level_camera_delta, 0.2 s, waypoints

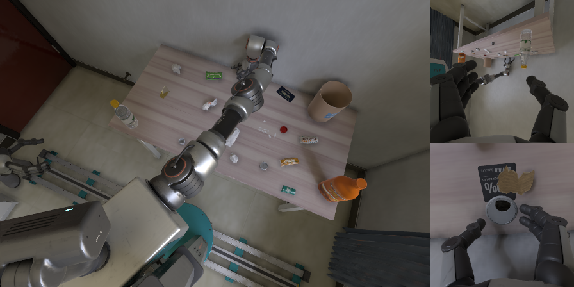R 176 975 739, 0 100 0, -92 0 40, 61, tips 0 -40 145, 23 38 147, 0 39 146, -23 103 129. L -651 739 226, 79 48 38, -43 0 90, 89, tips 0 54 145, 23 -53 146, 0 -53 147, -23 -53 147. Base. Camera 1005, -1 94 34, 100 1 0

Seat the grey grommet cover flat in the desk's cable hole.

R500500499500500500499t500501500i500499500m500499500r500500501 L500500500500500500501t500501500i500500500m500500500r500500500 B500500500
